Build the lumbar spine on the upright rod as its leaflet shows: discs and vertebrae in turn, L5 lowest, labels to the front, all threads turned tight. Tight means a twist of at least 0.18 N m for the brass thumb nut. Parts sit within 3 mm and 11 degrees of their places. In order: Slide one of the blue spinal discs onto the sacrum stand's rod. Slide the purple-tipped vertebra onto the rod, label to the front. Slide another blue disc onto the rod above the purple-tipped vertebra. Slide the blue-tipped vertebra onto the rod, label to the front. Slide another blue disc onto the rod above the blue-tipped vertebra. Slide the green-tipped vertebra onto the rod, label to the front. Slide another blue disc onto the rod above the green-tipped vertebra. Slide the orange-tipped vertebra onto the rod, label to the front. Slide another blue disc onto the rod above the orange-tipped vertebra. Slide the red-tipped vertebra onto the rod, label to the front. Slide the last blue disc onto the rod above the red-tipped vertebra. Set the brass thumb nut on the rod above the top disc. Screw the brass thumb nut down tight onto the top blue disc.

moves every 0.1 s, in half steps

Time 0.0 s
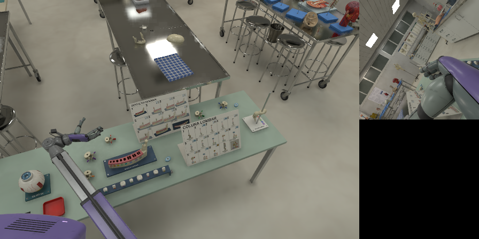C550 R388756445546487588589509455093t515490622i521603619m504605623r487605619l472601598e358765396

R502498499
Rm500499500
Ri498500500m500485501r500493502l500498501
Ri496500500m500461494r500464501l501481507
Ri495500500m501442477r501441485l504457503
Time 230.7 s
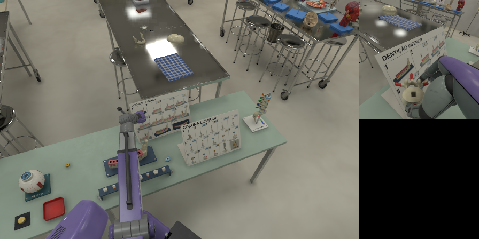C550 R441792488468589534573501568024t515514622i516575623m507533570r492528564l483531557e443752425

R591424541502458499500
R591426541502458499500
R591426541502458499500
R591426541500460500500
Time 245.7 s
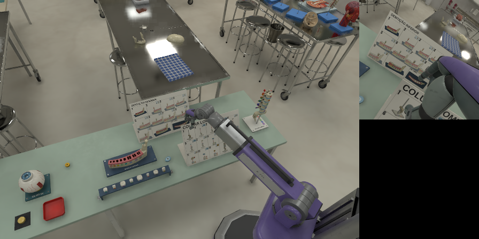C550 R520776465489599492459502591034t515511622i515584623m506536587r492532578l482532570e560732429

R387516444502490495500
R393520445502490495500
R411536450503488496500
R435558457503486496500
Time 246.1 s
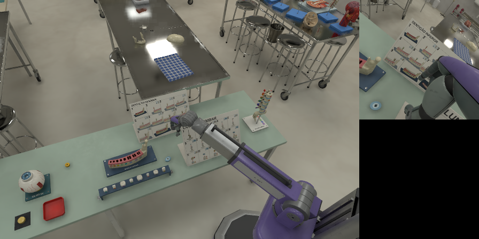C550 R500782455494600493453503588034t515511622i515584623m506536587r492532578l482532570e541735422

R462586466502484499500
R483606473500482500500
R496620475499480503500
R503622476498480501500
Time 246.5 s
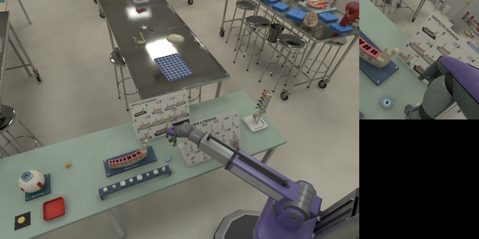C550 R496802449495600493443503582034t515511622i515584623m506536587r492532578l482532570e538751419

R503620476498480501500
R501616477500482500500
R501600481501484502500
R502574486501488502500
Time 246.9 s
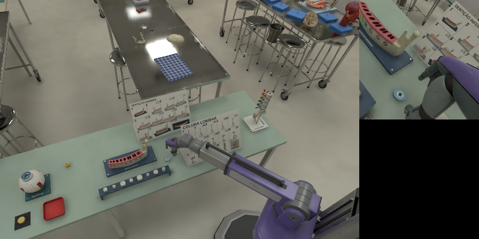C550 R496824445496600493434503575034t515511622i515584623m506536587r492532578l482532570e540770417

R503542492
hold
hold
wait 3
R503498501
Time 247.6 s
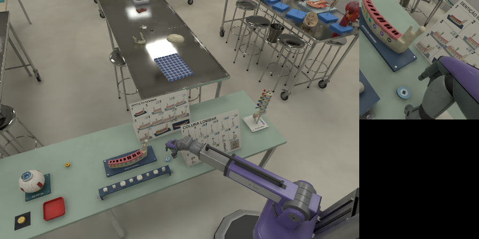C550 R496827445496600493432503574034t515511622i515584623m506536587r492532578l482532570e541775416

R505498502
hold
hold
hold
R497510504500498500500
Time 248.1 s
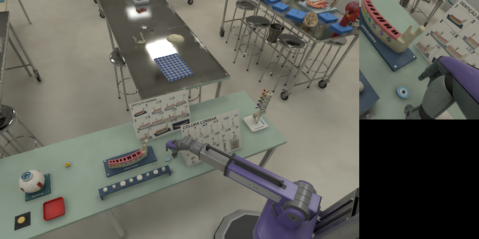C550 R496827445496600493432503574034t515511622i515584623m506536587r492532578l482532570e541775417

R492528506
R484556513500496500500
R480574517500494500500
R480580517500494500500
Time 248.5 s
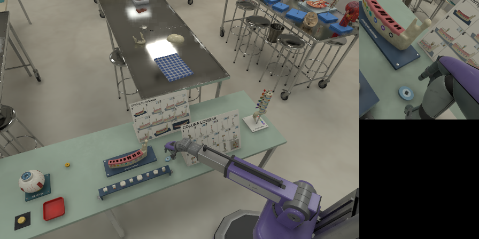C550 R494836447496600492430503572034t515511622i515584623m506536587r492532578l482532570e538783419

R485572515498496501500
R493556508
R499538503
R502522499
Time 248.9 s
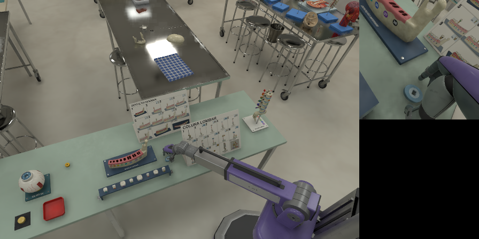C550 R491849449496600491429504570034t515511622i515584623m506536587r492532578l482532570e536793422

R502508499
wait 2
R503498501t500499500i500499500
R505496502503500501500t500503500i500496500
hold
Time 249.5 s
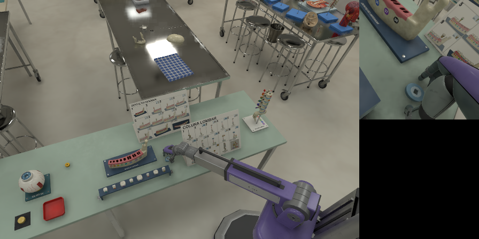C550 R491850449496600492429503571034t515510622i515584623m506536587r492532578l482532570e536794422

Ri500495500
Rt500503500i500495500
Ri500494500
Rt500502500
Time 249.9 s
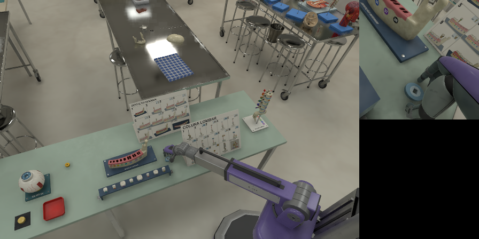C550 R492850449496600493429502571026t515515622i516577623m506536587r492532578l482532570e537794422

Rt500503500i499495500
Ri499496500
Rt500503500i500496500
Rt500503500i500494500
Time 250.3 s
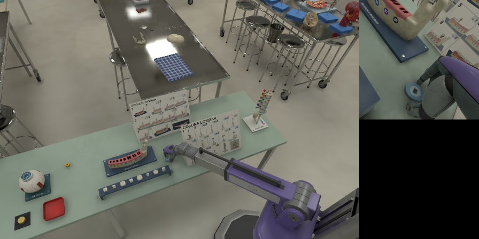C550 R492850449496600493429502571021t515518622i515571623m506536587r492532578l482532570e536794422

Rt500503500i500494499
Rt500504500
Rt500504500i501496499
Rt500501500i500503500
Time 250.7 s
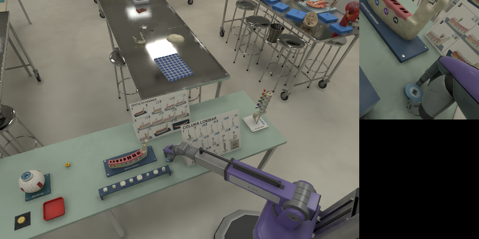C550 R492850449496600493429502571016t515520622i515566622m506536587r492532578l482532570e537794422

Rt500505499i500499500m500499498r500499498l501500499
Rt500507499i500496500m500498496r500499496l501499496
Rl502499496
Rt500506499i501493499m500498496r500499496l502499496
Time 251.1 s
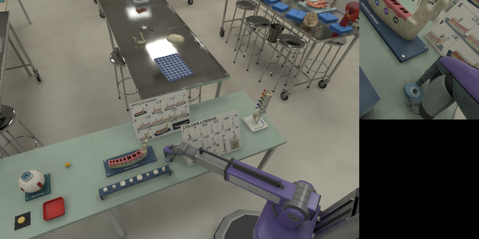C550 R492850449496600493429502571013t515523622i515567623m506535585r492531576l482532568e537794422

Rt500508499i501491499m500498496r500499496l502500496
Rm500498496r500499496l501499496
Rm500499496r500499496l501499496
Rt501509498m500499496r500499496l500500497
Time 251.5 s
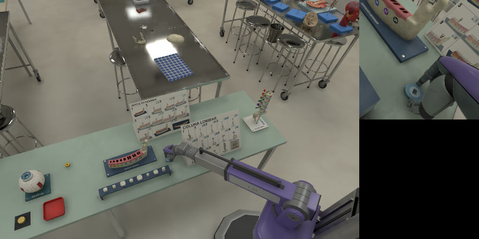C550 R492850449496600493429502571012t515522622i515566623m506533579r492530572l484530562e537794422

R500496500
R500488500i501493499m500499496r500499496l500501498
R502470499
R506444499
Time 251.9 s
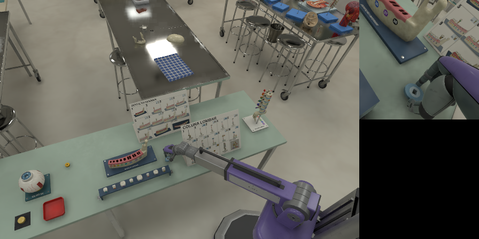C550 R491848449496600493429502571011t515522622i515566623m506532575r492528568l483531559e536792421

R511418494500504500500m500501498r500500497
R518398491500510500500
R526386484500514500500
R531380482500516500500
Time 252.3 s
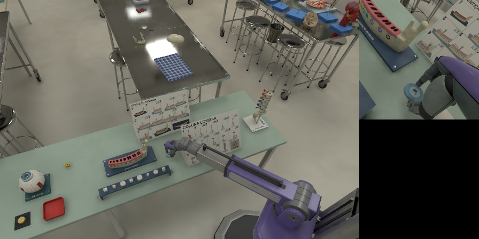C550 R494830447495600493433502574012t515522622i515566623m507533573r492528566l483531559e539777419

R532380479500518500500
R534378478500518500500
R535378480499518498500
R535380480499518498500
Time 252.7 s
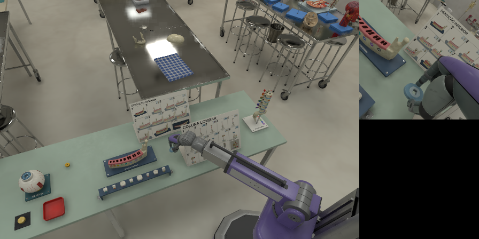C550 R500810444494600494441502581012t515522622i515566623m507533573r492528566l483531559e544758412

R540384486499518498500
R547396496500516500500
R562416515500512500500
R580440537500510500500
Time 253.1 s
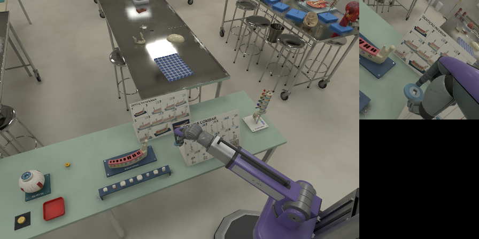C550 R509788442494600494451502587012t515522622i515566623m507533573r492528566l483531559e550742409

R597460556
R603470564499506498500
R605476567
R606476569500504500500
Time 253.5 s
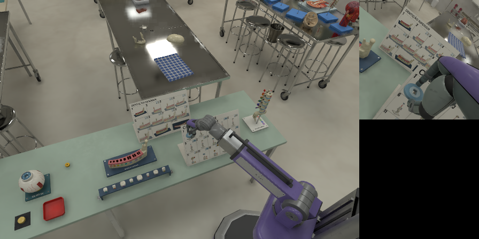C550 R527781453494600494455502589012t515522622i515566623m507533573r492528566l483531559e565737417

R608476568500504500500
R607476566500506500500
R608474568
R606476569500504500500
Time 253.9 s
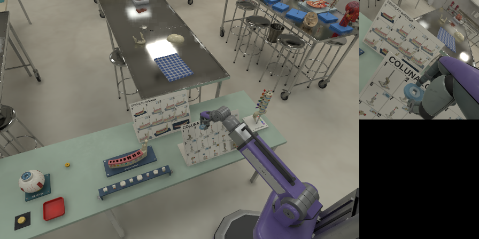C550 R548777466493600494457502590012t515522622i515566623m507533573r492528566l483531559e582734427

R605476567501504497500
R605476567501506497500
R604476565
R605476567500504500500
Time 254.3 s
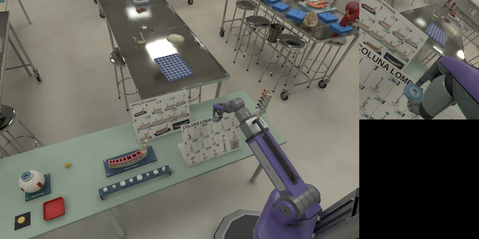C550 R567772478493600494459503591012t515522622i515566623m507533573r492528566l483531559e597730437

R606476569500504500500
R605476567502506499500
R605476567502506499500
R607476566
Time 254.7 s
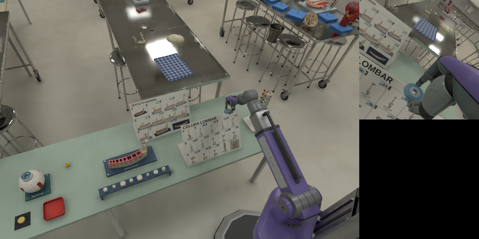C550 R587768491493600494462502593012t515522622i515566623m507533573r492528566l483531559e613726447

R605476567499504498500
R605476567499504498500
R604476565499506498500
R607476566502506499500
